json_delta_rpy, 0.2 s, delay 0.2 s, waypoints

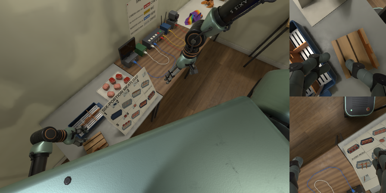R 400 -327 391, 0 0 -100, 0 100 0, 126, tips 0 -75 146, 12 74 147, -12 74 147. L 347 291 131, 5 -32 -95, -99 12 -9, 28, tips 0 23 145, 12 -22 146, -12 -22 146. Base. Camera 113 -22 877, 43 -16 -89, -35 -94 0

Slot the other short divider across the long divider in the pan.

{"right": {"position": {"x": 0.3, "y": -0.2, "z": 0.0}, "rotation": {"roll": 0.0, "pitch": -0.1, "yaw": 0.0}}, "left": {"position": {"x": -63.7, "y": 2.0, "z": -6.2}, "rotation": {"roll": -5.1, "pitch": 3.5, "yaw": 16.1}, "thumb": {"thumb_x": 0.0, "thumb_y": 0.5, "thumb_z": -0.5}, "index": {"index_x": 0.0, "index_y": 0.2, "index_z": -0.1}, "middle": {"middle_x": 0.0, "middle_y": -0.1, "middle_z": -0.1}}, "base": {"forward": 0.0, "left": -0.1, "turn_left": 0.0}}
